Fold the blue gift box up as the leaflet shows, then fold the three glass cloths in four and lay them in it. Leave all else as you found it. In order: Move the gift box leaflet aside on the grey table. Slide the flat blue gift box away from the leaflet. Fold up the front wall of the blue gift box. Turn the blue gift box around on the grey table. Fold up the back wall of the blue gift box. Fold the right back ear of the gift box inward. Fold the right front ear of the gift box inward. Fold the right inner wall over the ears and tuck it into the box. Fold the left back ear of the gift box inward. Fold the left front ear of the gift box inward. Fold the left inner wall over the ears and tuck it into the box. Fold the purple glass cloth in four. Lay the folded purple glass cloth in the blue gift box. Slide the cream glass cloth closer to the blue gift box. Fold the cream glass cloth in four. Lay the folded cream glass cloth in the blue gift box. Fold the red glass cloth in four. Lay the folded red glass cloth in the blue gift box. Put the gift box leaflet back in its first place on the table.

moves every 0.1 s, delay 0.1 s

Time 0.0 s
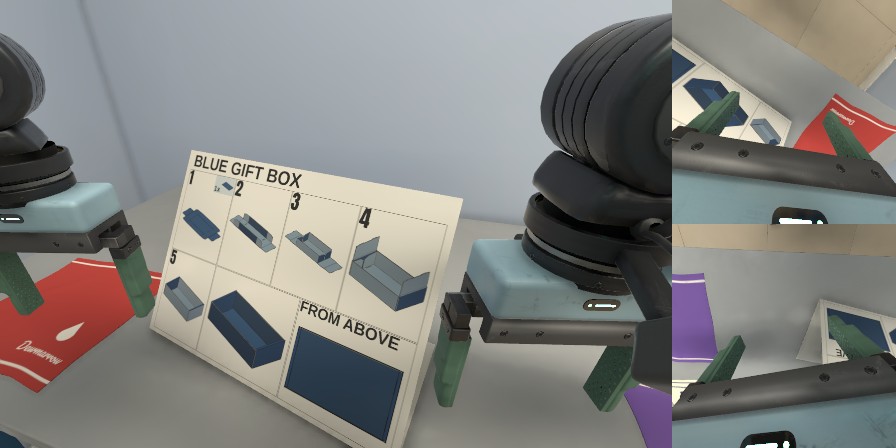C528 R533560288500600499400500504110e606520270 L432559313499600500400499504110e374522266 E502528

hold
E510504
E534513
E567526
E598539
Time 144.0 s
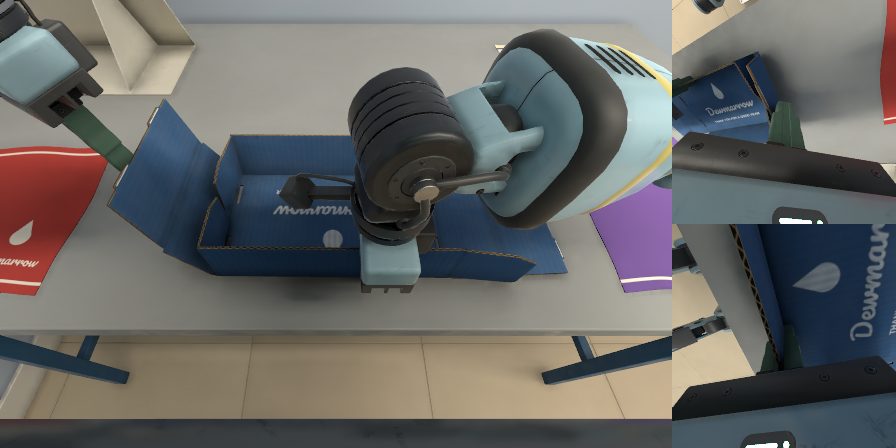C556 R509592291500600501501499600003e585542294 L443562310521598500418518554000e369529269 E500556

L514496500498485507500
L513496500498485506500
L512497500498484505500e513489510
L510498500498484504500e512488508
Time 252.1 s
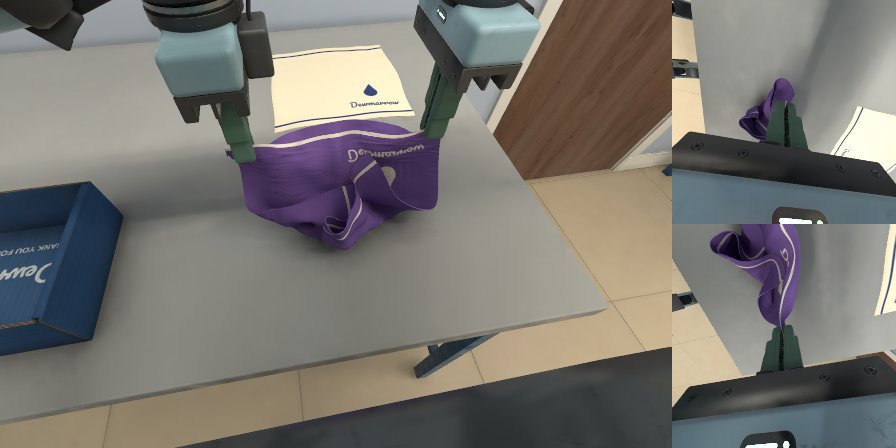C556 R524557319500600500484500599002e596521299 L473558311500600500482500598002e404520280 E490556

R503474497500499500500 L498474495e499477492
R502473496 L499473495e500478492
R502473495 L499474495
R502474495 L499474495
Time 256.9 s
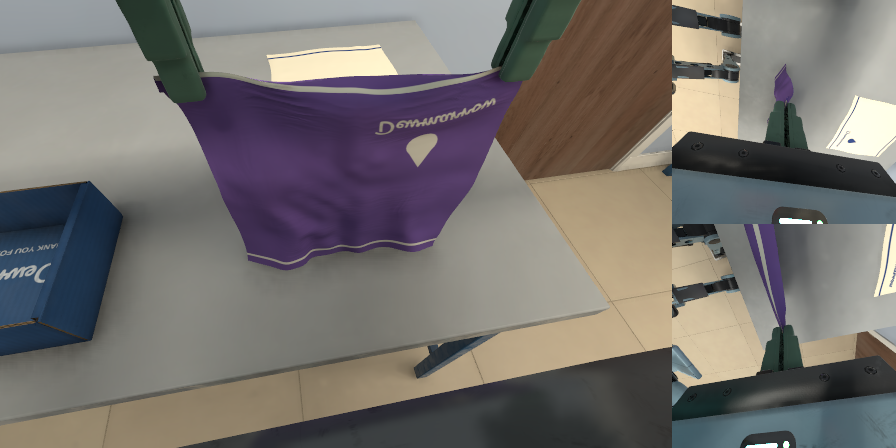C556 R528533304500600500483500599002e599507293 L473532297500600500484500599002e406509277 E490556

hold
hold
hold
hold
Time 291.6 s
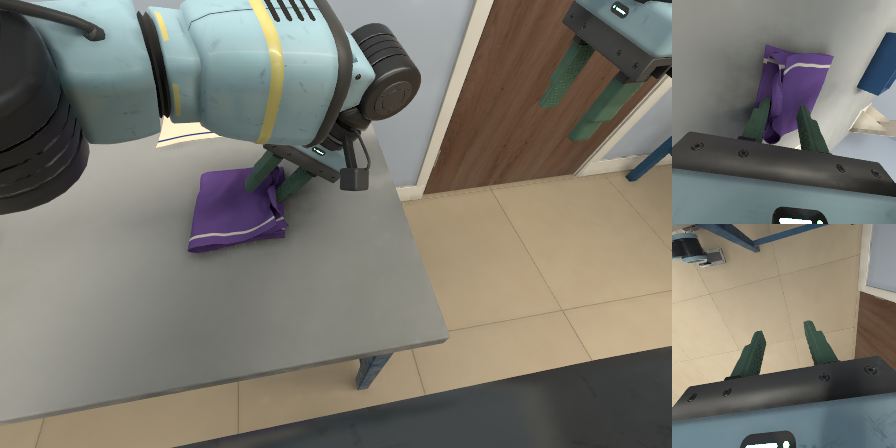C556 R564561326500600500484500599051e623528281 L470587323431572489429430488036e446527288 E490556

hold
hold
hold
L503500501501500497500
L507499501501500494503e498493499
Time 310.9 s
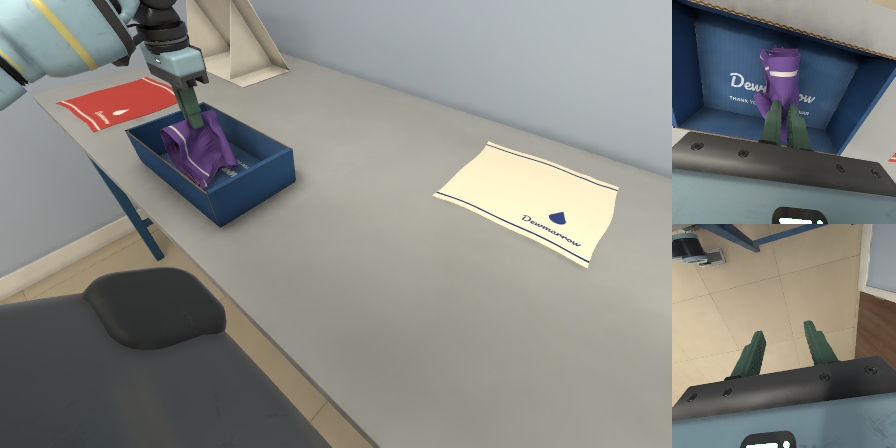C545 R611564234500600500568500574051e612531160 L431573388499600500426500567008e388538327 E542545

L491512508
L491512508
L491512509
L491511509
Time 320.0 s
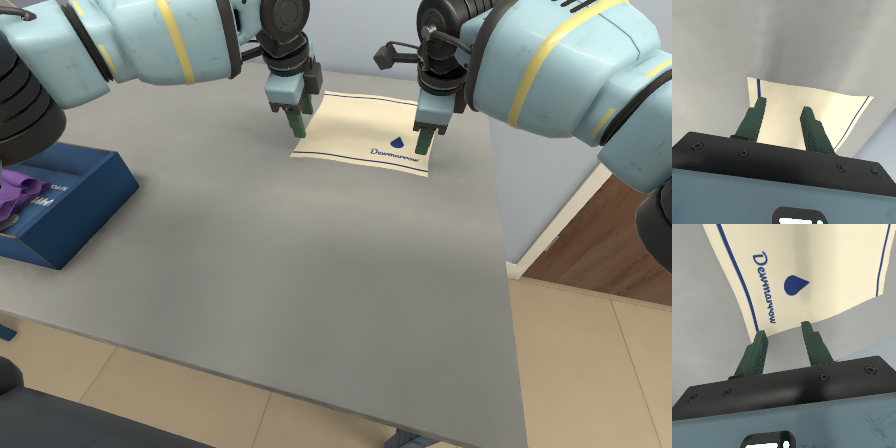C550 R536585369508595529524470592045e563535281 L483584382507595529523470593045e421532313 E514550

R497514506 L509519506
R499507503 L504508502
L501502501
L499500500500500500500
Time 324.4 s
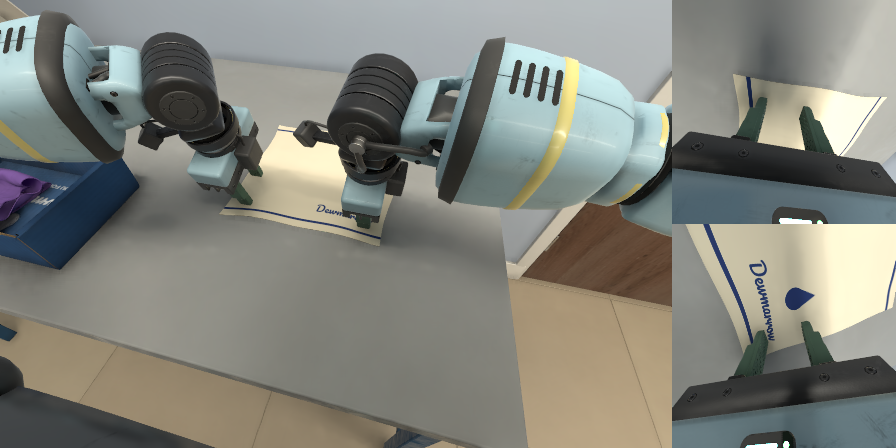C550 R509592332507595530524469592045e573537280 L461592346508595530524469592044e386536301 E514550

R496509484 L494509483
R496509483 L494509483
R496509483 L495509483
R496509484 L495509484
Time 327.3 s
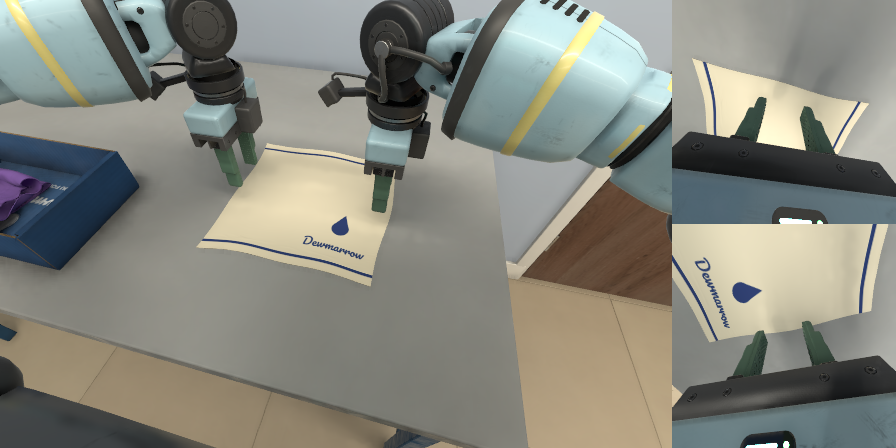C550 R514585333500600499525501597047e569536280 L459585348499600499525501597045e395533306 E514550

R500503500 L500503500
R500506500 L500506501
R500510499 L499510501
R500512498 L500512501501500500500
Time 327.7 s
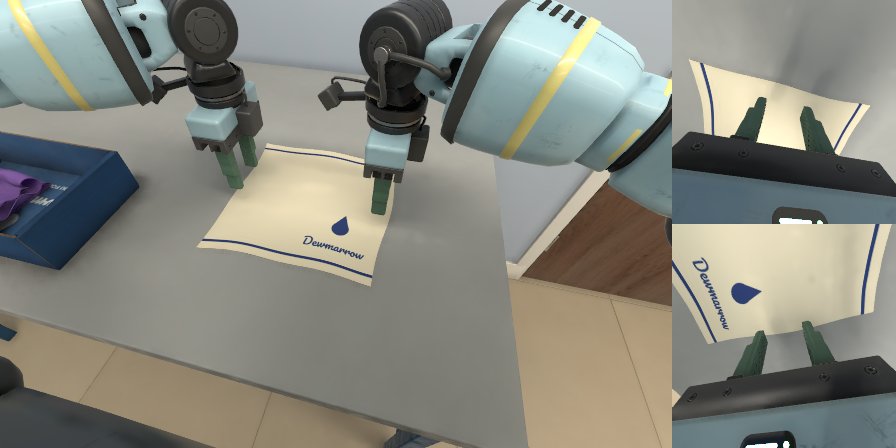C550 R514586333500600499525501597047e569537280 L459587348499600499525501597045e395534306 E514550

R500513498 L500513502
R500512498 L499512502
R500510499501500500500 L499510501
R500507499 L500507501
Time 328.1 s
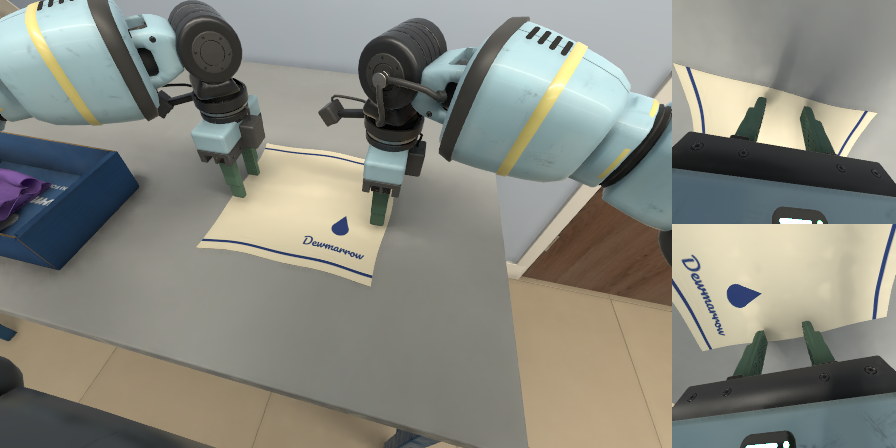C550 R514592332500600499525501597047e570540280 L459592349499600500525500597045e395536306 E514550

R500504499
L500501500
hold
hold
L500501500
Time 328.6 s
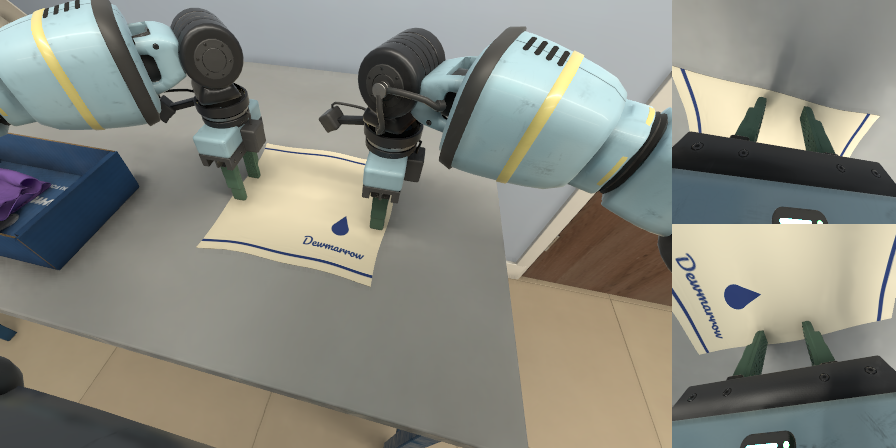C550 R514593332500600500525500597047e571541280 L459593349499600500525500597045e395537306 E514550

R500502500 L500502500
R500504500 L500503500
R500504500 L500504500
R500503501 L500504500
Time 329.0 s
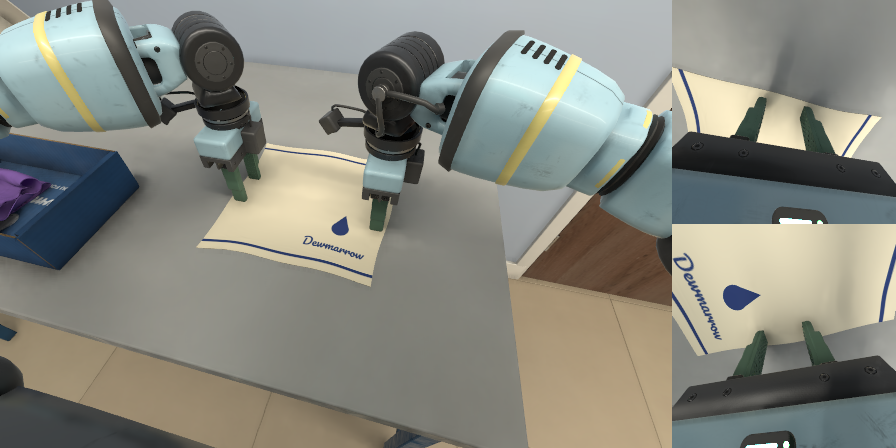C550 R514594332500600500525500597047e571541280 L459594349499600500525500597045e395538306 E514550

R500504501500500500497 L500504500
R500504500500500500492 L500504500500500500494
hold
R500504501
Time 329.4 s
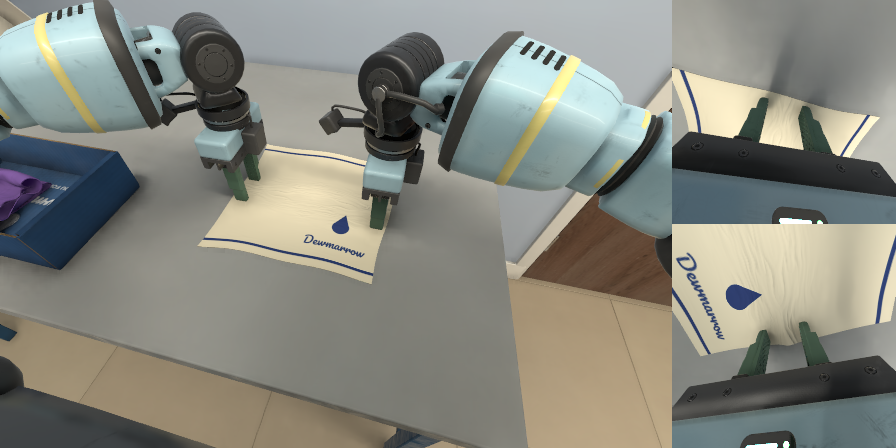C550 R514594332500600500525500597039e571542280 L459594349499600501525500597040e395538306 E514550

hold
R500504501500500500495 L500504500500500500494
hold
R500503501
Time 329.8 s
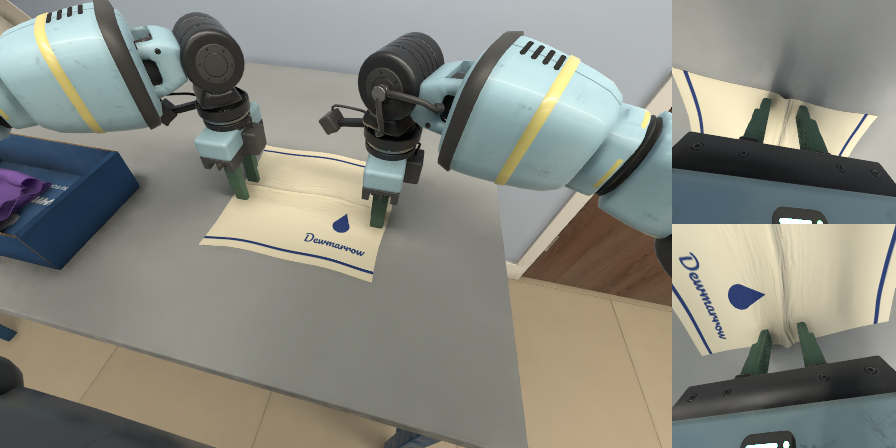C550 R514594332500600500525500597035e571542280 L459594349499600501525500597034e395538306 E514550

hold
R500504501500500500493 L500504501500500500494
hold
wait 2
R500503500500500500495 L500504500499500499494
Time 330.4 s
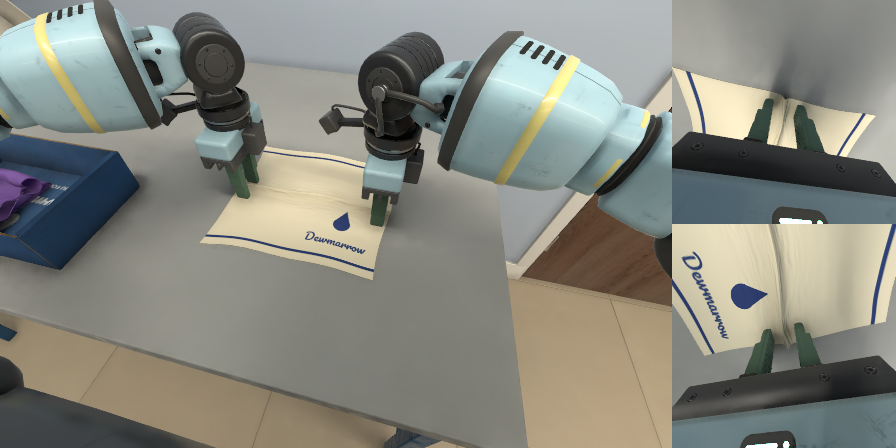C550 R514594332500600500525500597028e571542280 L459594349499600501525500597028e395538306 E514550

hold
R500504501 L499504501500500500500
hold
R500504501500500500493 L500504500500500500494
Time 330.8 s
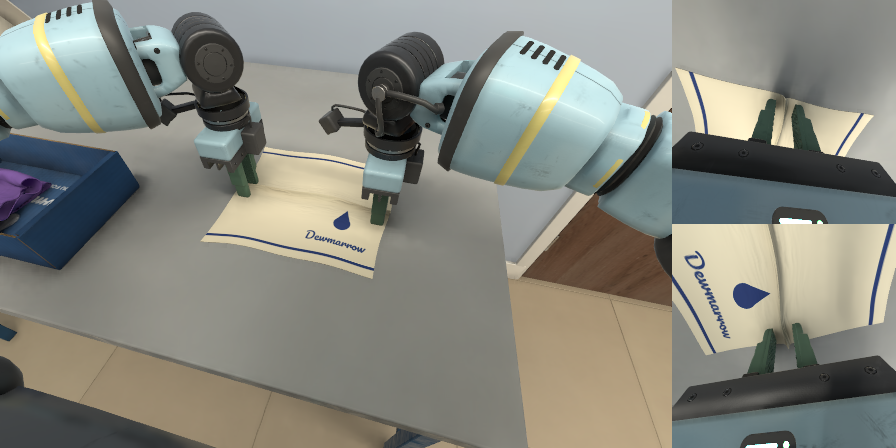C550 R514594332500600500525500597023e571542280 L459594349500600500525500597022e395538306 E514550

hold
hold
R501503500
R501503500500500500494 L500504500500500500494
R500504501
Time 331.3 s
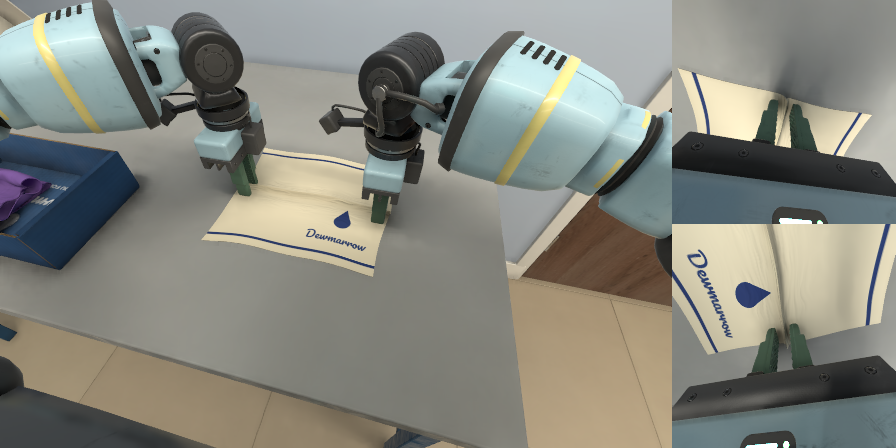C550 R514594332500600500525500597012e571542280 L459594349500600501525499597012e395538306 E514550

hold
hold
R500504501500500500496 L500504501499500500496
hold
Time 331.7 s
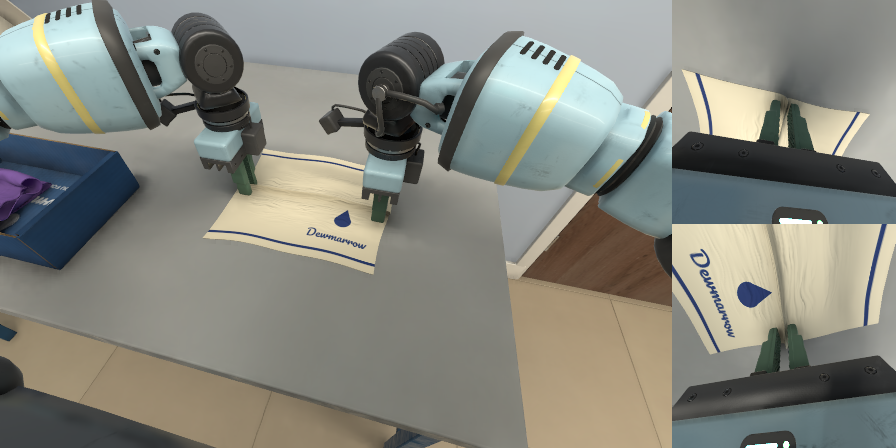C550 R514594332500600500525500597007e571542280 L459594349500600501525499597006e395538306 E514550

hold
hold
L500504501500500500495
hold
hold
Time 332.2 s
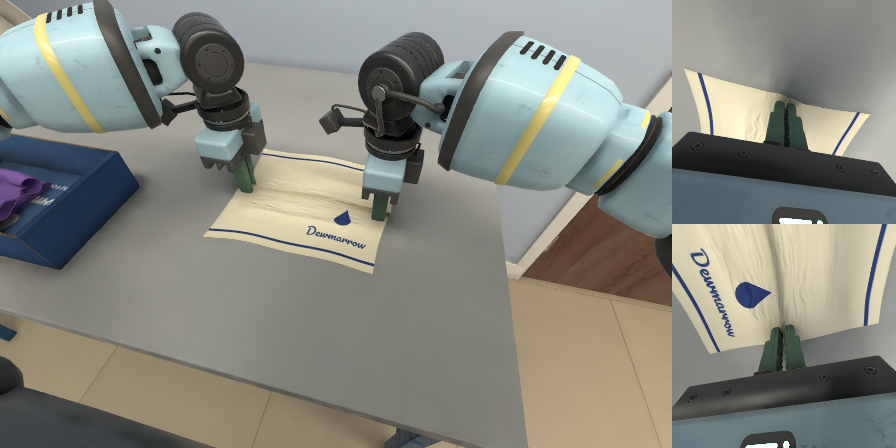C550 R514594332500600500526500597006e571542280 L459594349500600500525500597002e395538306 E514550

R500503500
hold
R500504501500500500495
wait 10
R500499500 L499499500
R501494500 L499494500
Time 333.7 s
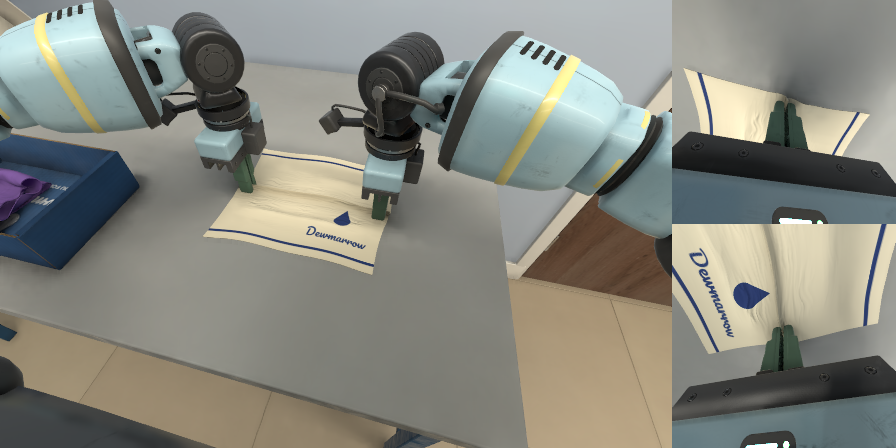C550 R514594332500600500526500597003e571542280 L459594349499600501525500597002e395538306 E514550

R501488500 L500488500
R500483500 L500483499500500499500
R500482500 L500482499
R500482501 L499482500
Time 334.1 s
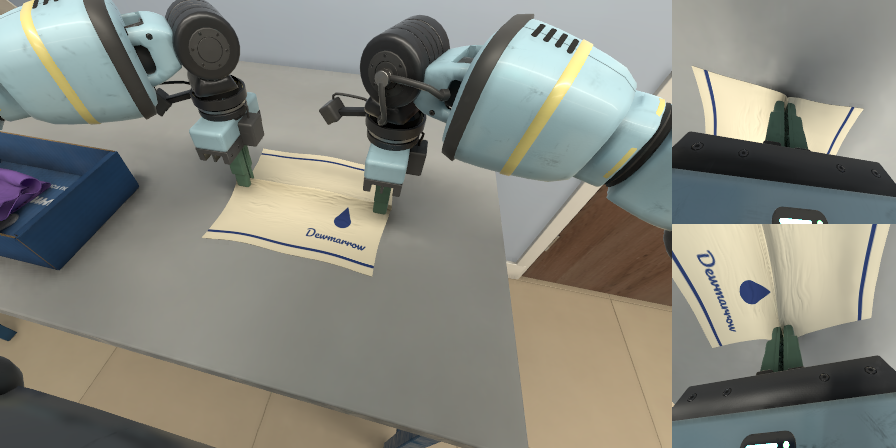C550 R514589332500600500526500597003e571539280 L459590349500600500525500597002e394536306 E514550

R500482501 L500482501
R500483500 L500482500
R500482500 L500482500
R500482500 L500482500
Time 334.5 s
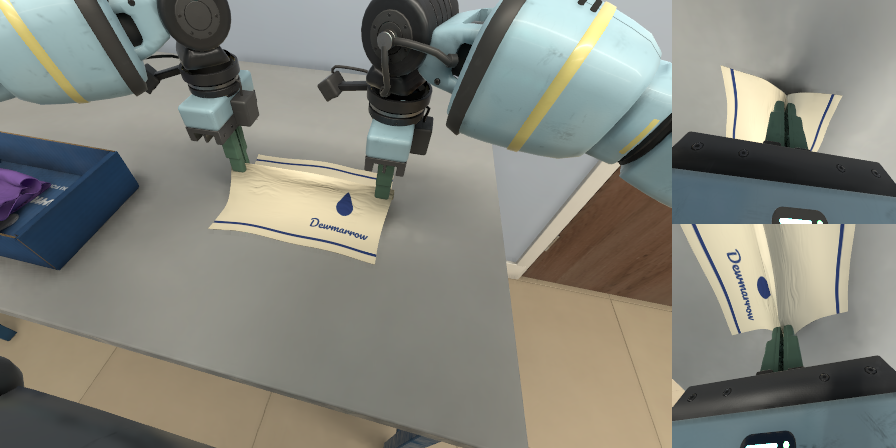C550 R514582332500600500525500597003e570535280 L459582349500600500525500597002e395533306 E514550

R500482500 L500483500
R500483501 L500483500e502490500
R500483501 L500482500e503488500
R500482500 L500482499
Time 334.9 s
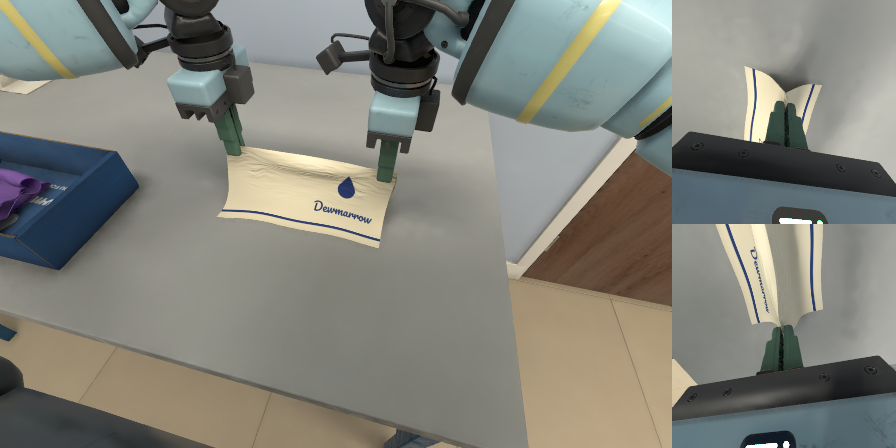C550 R514573333500600500526500597003e569531280 L459573349500600500525500597002e395529305 E514550

R499481500 L500482500
R499484500 L500484500
R500487500 L500486500
R500491500 L500491500
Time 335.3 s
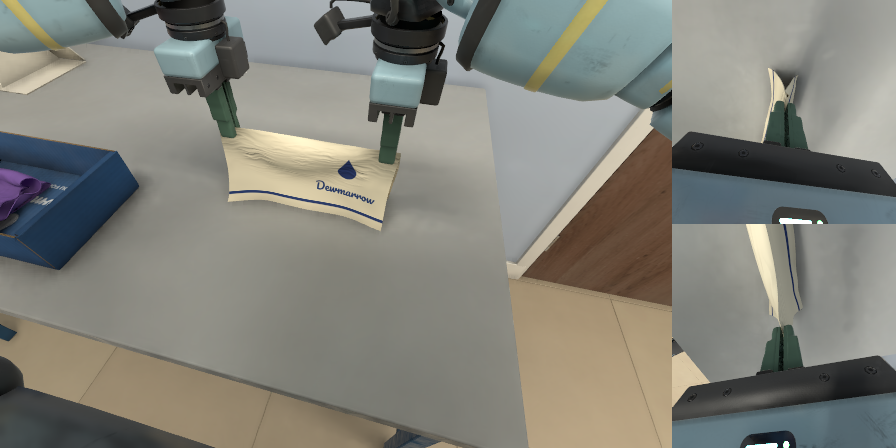C550 R514566333500600500526500597003e567526280 L459566349501600500525500597002e396526305 E514550

L501495500
hold
hold
hold
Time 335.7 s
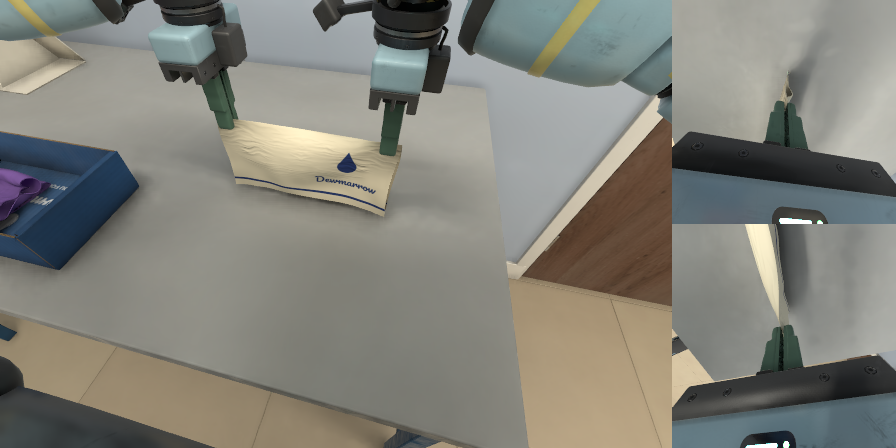C550 R514563333500600500526500597003e567525279 L459563349500600500525500597002e397525305 E514550

hold
hold
hold
hold
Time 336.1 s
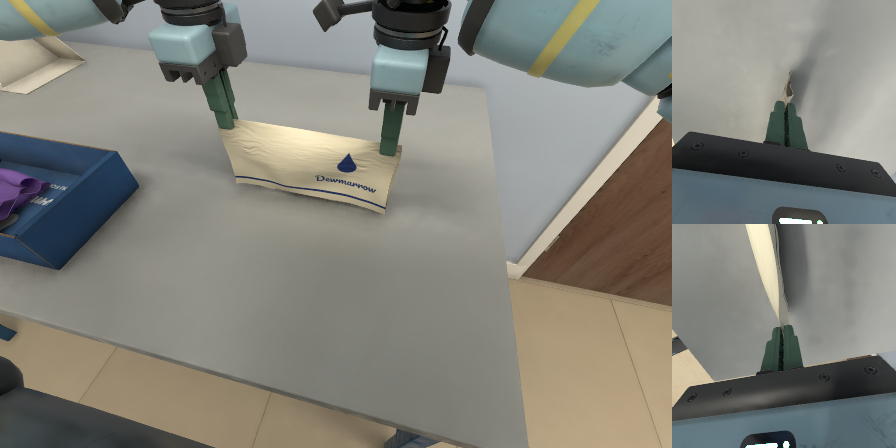C550 R514563333500600500526500597003e567525279 L459563349500600500525500597002e397525305 E514550

hold
hold
hold
hold
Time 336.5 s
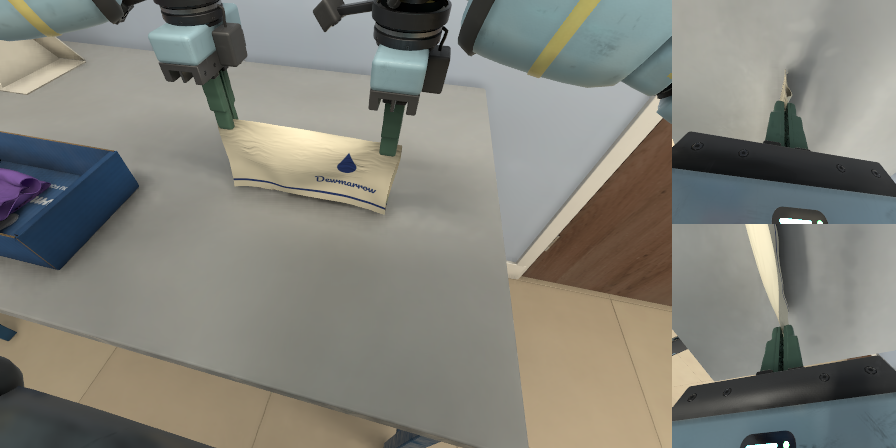C550 R514563333500600500526500597003e567525279 L459563349500600500525500597002e397525305 E514550

hold
hold
R500503497501500500500 L499504497
R499507494502500499500 L498507494501500500500
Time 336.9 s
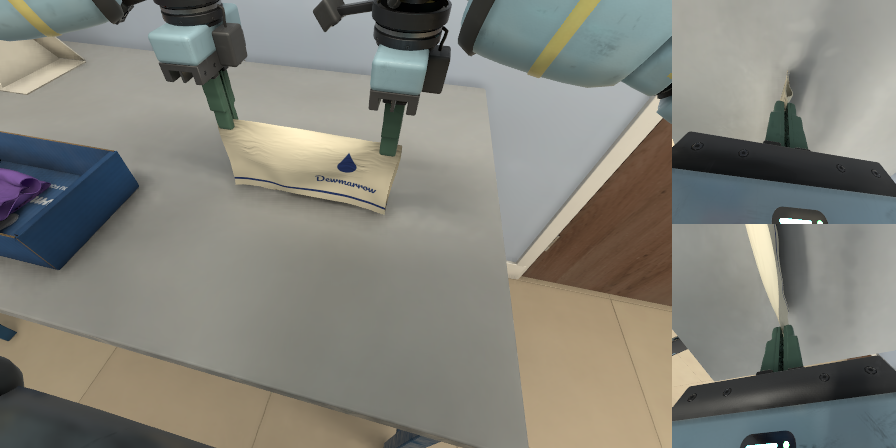C550 R514563333500600500526500597003e567525279 L459563349500600500525500597002e397525305 E514550

R498511492503500499500 L498510492503500499500
R497513490504499499500 L497513490504500499500
R497514488504500499500 L497514488504500499500
R497514487504500499500 L497513488504500499500
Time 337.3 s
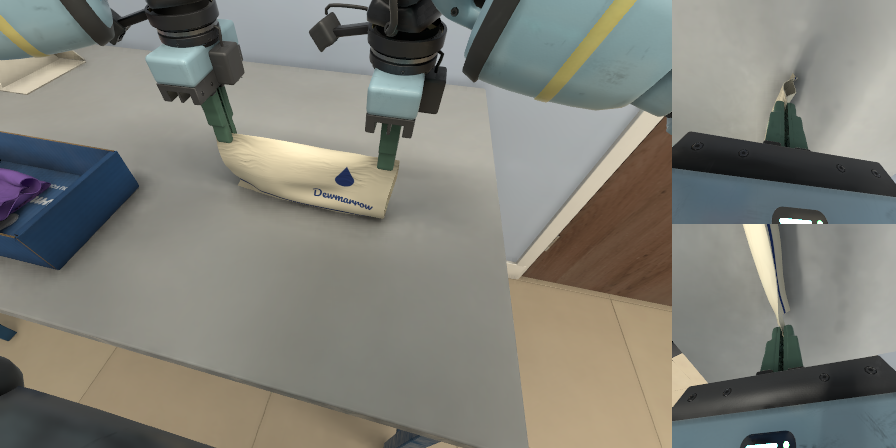C550 R513568329501600504525495597003e571527279 L458568345501600504525496597002e393527304 E514550

R497513487504500499500 L497513487504500499500
R497513488504500499500 L497513487505500499500
R497513488504500499500 L497513488505500499500e485503491
R497513488504500499500 L497513488504500499500
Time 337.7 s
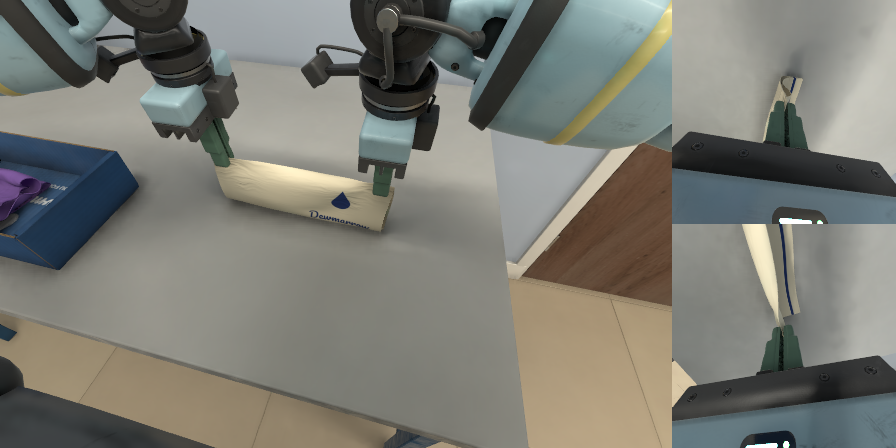C550 R512574324503599511525489596003e575530278 L457573339503599511525489596002e386530300 E514550

R497513488505500499500 L497513488504500499500
R497513488505500499500 L497513488505500499500
R497513487504500499500 L496513488505500499500
R497513487504500499500 L497513488505500499500
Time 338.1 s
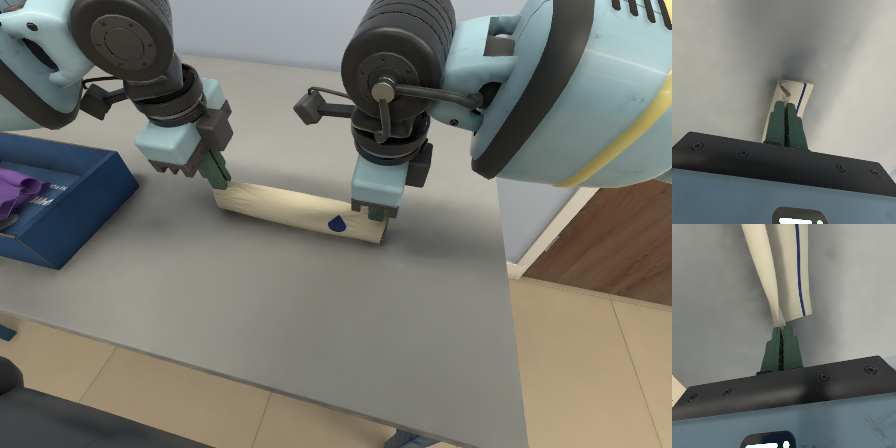C550 R510579318505598518525481595003e578532278 L455579334505598518525482595002e381532297 E514550

R497513488505500498500 L497513488505499498500
R497513488505500498500 L497513488504499499500
R496512487504500499500 L496513487504500499500
R497512487504500499500 L496512486504500499500
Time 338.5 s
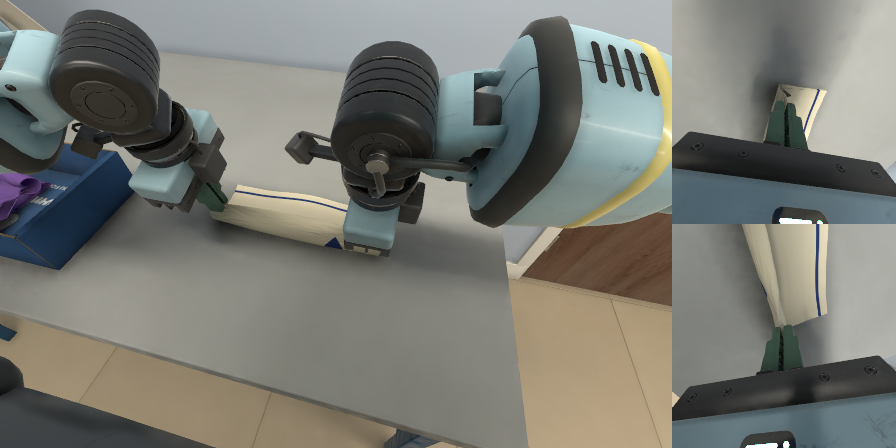C550 R509585313507597525524474593003e579534278 L454585329507597525524474594002e376535294 E514550

R497512486504500499500 L496511486504500499500
R496511486504500499500 L497511487504500499500
R497509489503500499500 L498509490503500499500
R498506493502500500500 L498506493502500500500
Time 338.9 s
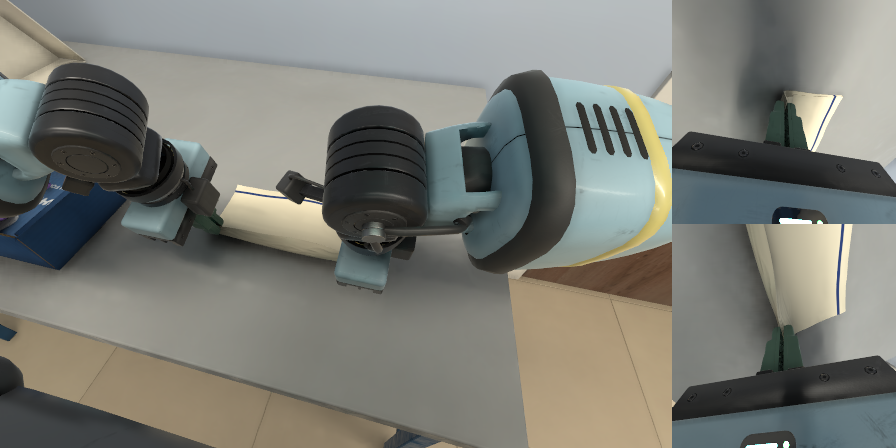C550 R507590307508595531524468592003e579536278 L452590323508595531523468592002e372538290 E514550

R499503497501500500500 L499503497501500500500
L500501499
hold
hold
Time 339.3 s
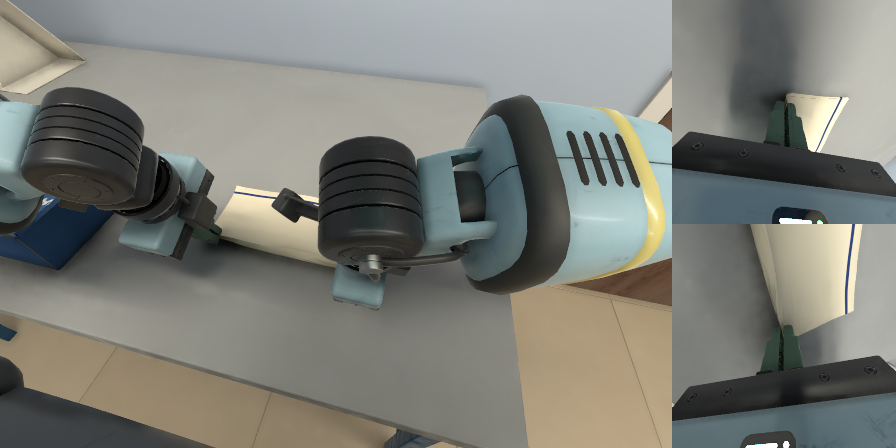C550 R507592305509594533524466591003e579537278 L452592321509594533523466591002e371539289 E514550

R500499500500500500513 L500500500500500500513
L500499500
hold
hold
R500499500500500500513 L500500500500500500513
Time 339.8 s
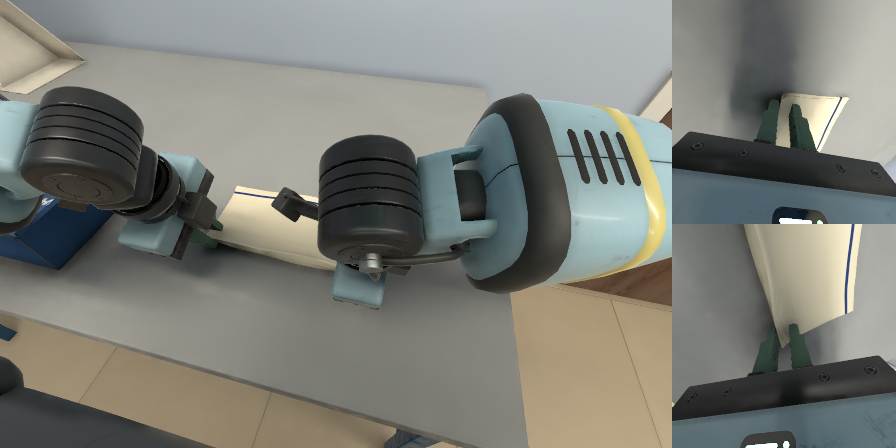C550 R507592305509594533524466591016e579537278 L452592321509594533523466591015e371539289 E514550

R500498500 L500498500
R500497499500500500508 L500497499500500500508
R500495498 L499495498
R499494497 L499493497
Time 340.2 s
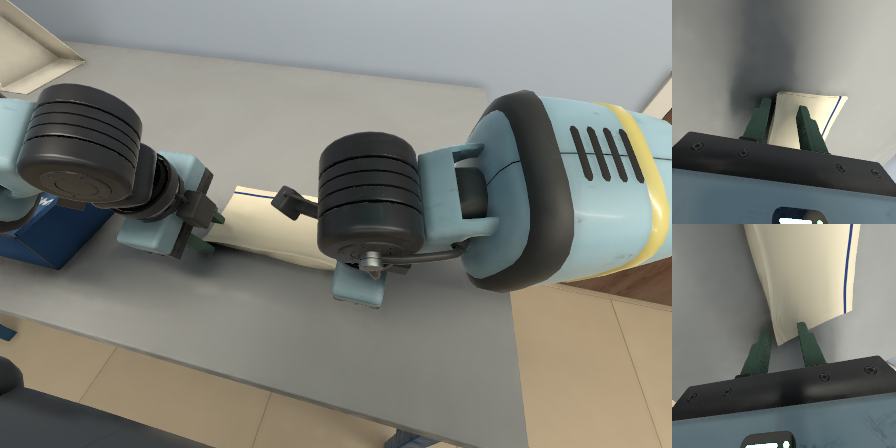C550 R507591305509594533524466591036e579536278 L452591320509594533523466591036e371539289 E514550

R499492495 L499491496
R499490495 L498491495e497493497
R500493497 L499494497
hold
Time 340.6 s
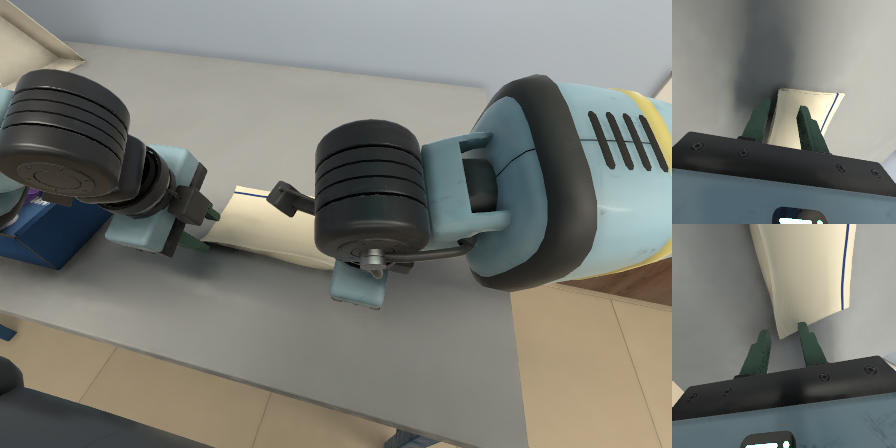C550 R507587303509594533524466591036e579534278 L451587319509594533523466591036e370537288 E514550

hold
L500500500
R499499500500500500504 L500499499500500500504
R500493498496500501500 L500493498497498500500
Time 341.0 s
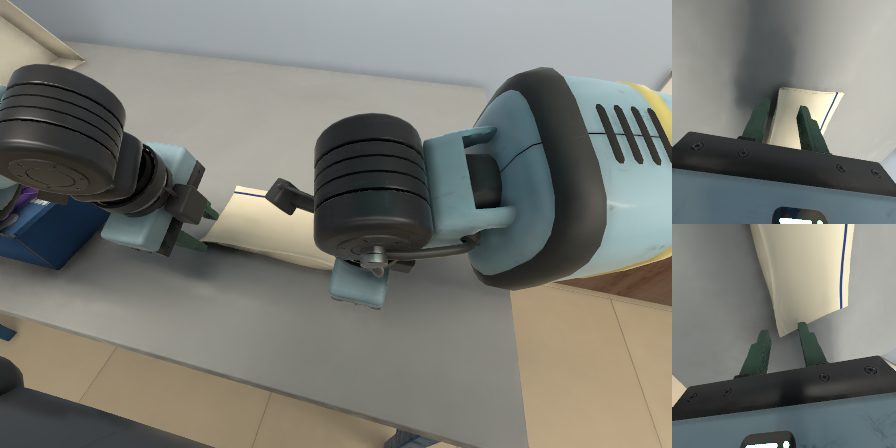C550 R507587303509594533524466591036e579534278 L451587319509594533523466591036e370536288 E514550

R502485496493500502503 L499487498493495500505
R509480495491500502500 L499483498490492500500
R517480494490500502500 L499482499490488500500
R525485494493500502500e526492489 L500488502493485500500
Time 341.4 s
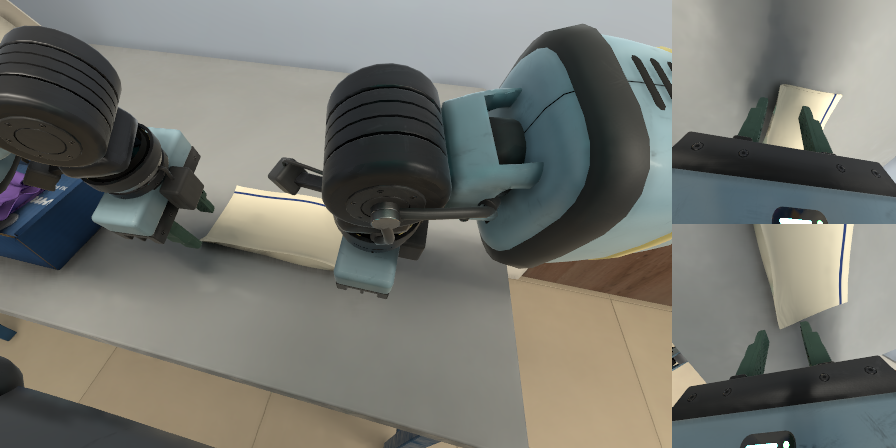C550 R508581301507597524524475594043e581532277 L451582318507597524516475595042e372534289 E514550

R530490494496500501500e529496487 L501495504496484499500
R532492495497500501500e528499486 L500498505497483499500
R532492495 L500499506497482499500
R533492495498500500500 L500500506497482499500
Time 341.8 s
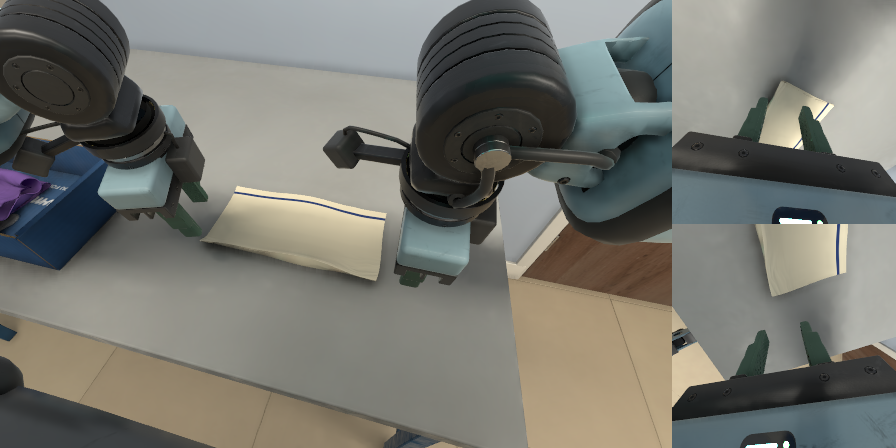C550 R520576299504599516525483595043e592531271 L451578319503598518493483598042e375532292 E514550

R533492494497500500500 L500499506497482498500
R532492494497500500500 L500499506498482498500
R532492495498500500500 L500499505498483499500
R532492495498500501500 L500498505497483499500e505496504
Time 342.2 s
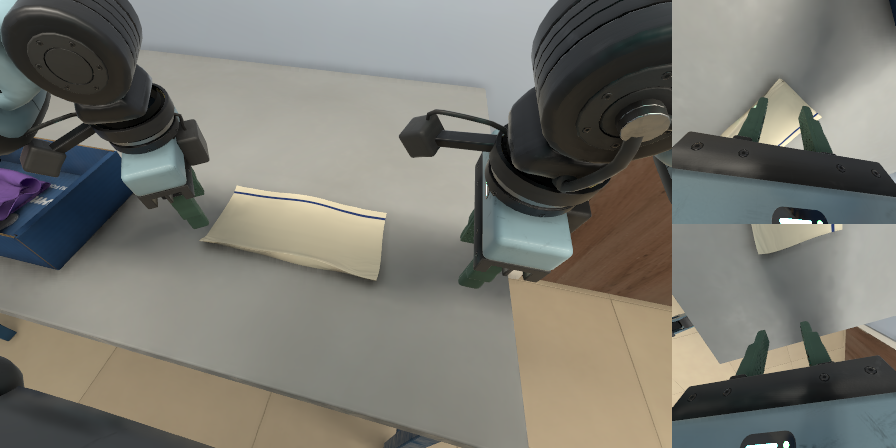C550 R535572296504599513525487596043e604530263 L451578322500599514465487593042e377532294 E514550

R532492495497500501503 L501498506497483499503e504495504
R532492494497500500500 L501499506498482499500e504497503
R532492495497500500500 L500499505498482499500e503499503
R532492494 L500499505498483498500e503499503
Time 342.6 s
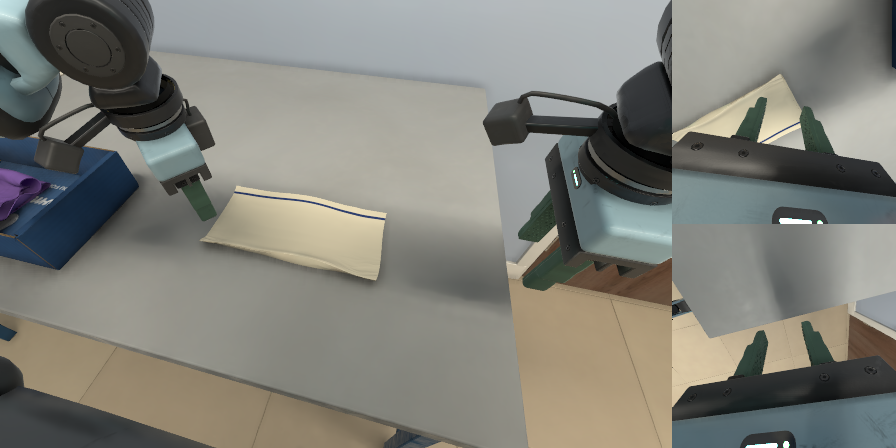C550 R549569294502600509525490596046e614531254 L451577324499599510442491581045e379531295 E514550

R532492495498500500500 L501499506497483498500
R532492495497500500500 L501498505497482499500
R533492495497500501500e516493475 L500498505498482499500
R533492494498501501500e515489473 L500499506498483499500e501500502
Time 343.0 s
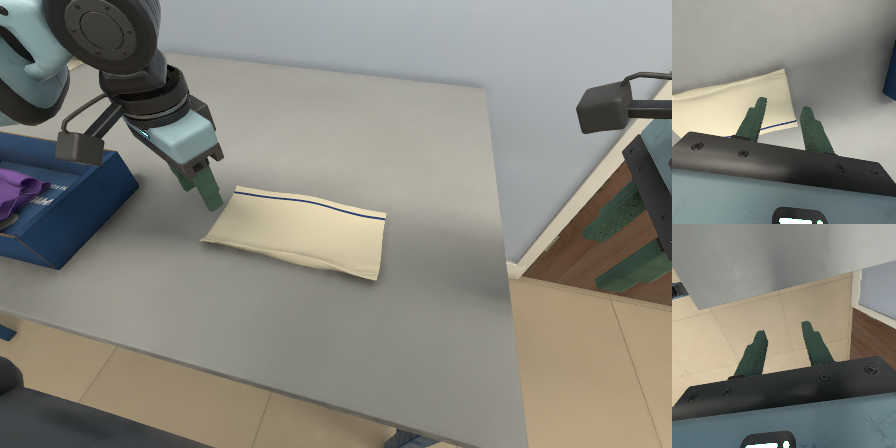C550 R563565291502600506525494597046e622531244 L451577327498600506422495562045e380530296 E514550

R532491494498501500500e512494476 L501498505497483499500e503498502
R531492495497500500500e511499479 L501499505497483499500
R531493495 L501499506498483499500
R525494496498500500500 L500499505498486499500
